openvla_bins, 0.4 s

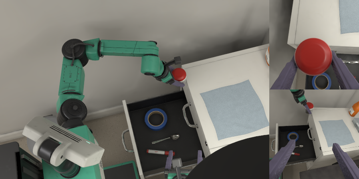R 161 208 1143, 18 -43 89, 97 -5 -22, 80. L 184 -49 1516, 56 17 81, 35 84 -42, 61. Camera 2185, -9 -42 -90

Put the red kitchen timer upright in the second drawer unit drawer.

128 128 128 128 128 128 255 116 158 190 128 124 120 161
